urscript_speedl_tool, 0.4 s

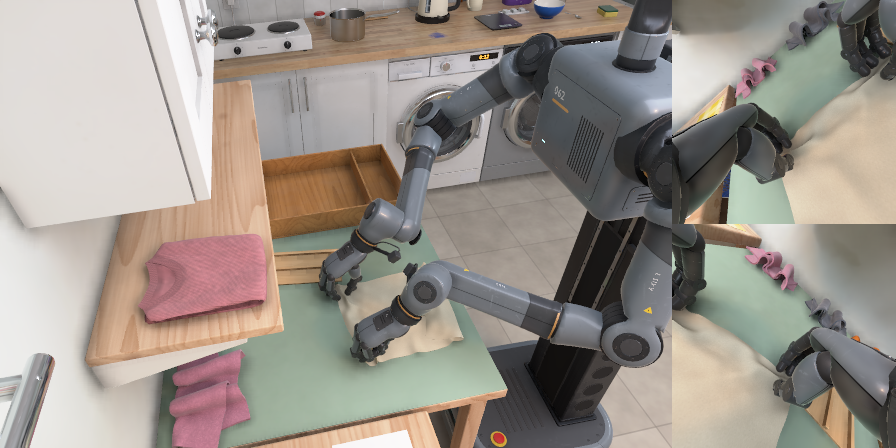R -24 864 773, -1 100 0, -96 -1 -29, 13, tips 17 34 122, 25 61 123, 6 66 124, -14 63 121. L 41 864 603, 0 100 1, 97 0 22, 9, tips 17 -36 121, 25 -61 123, 6 -62 123, -13 -40 60. Base. Camera 1699, -3 64 77, 100 5 0

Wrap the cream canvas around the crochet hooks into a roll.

speedl(in_tool([0.000, 0.000, 0.000, 0.00, 0.00, 0.00]), a=5) # right
rq_move(198) # right
set_thumb([0.000, 0.004, 0.002]) # right
set_index([0.001, 0.001, 0.002]) # right
set_middle([0.000, 0.003, 0.003]) # right
set_ring([-0.001, -0.011, 0.000]) # right
speedl(in_tool([0.000, 0.000, 0.000, 0.00, 0.00, 0.00]), a=5) # left
rq_move(206) # left
set_thumb([0.001, 0.011, 0.005]) # left
set_index([0.000, -0.006, 0.003]) # left
set_middle([0.000, -0.006, 0.005]) # left
set_ring([0.000, 0.001, 0.013]) # left
set_base([0.000, 0.000, 0.000])
